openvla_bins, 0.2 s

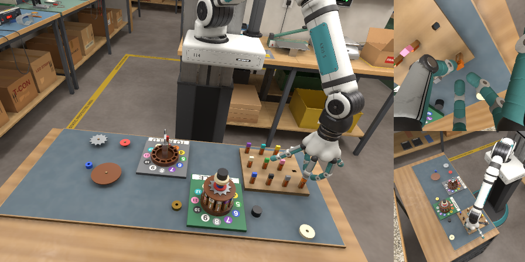R 354 130 772, -9 79 60, -5 60 -80, 23, tips 0 -19 146, 113 -37 129, 12 16 146, -11 16 146, -109 -35 133. Base. Camera 639, 8 -79 -60

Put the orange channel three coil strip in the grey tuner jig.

127 136 134 128 128 128 38 128 128 128 128 128 128 128 128 128 128 128 128 128 128 128 128 128 128
